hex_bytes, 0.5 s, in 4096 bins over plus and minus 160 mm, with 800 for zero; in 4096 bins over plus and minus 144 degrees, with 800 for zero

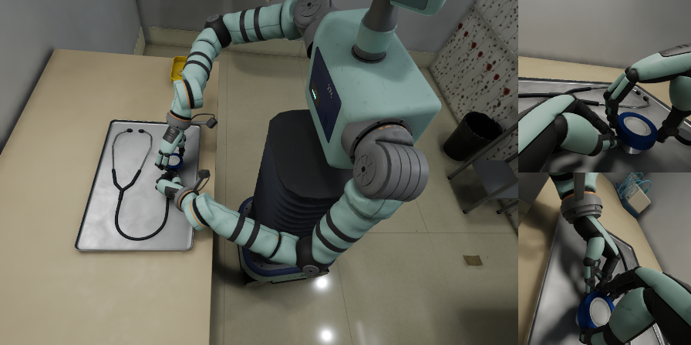R -150 722 485, 1 100 1, -55 1 -83, 47, tips 13 10 104, 18 69 105, 3 69 105. L -151 741 451, -4 54 84, 100 0 5, 0, tips 13 -35 105, 14 -47 106, 5 -38 52. Base. Camera 1561, 11 83 54, 99 -13 0

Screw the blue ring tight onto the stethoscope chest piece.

80181B7F57F7800A2F9EC8198F77C97FC7677E27FF7B27F17FD8007FC800800800FFF800800800800800800800800800800800800
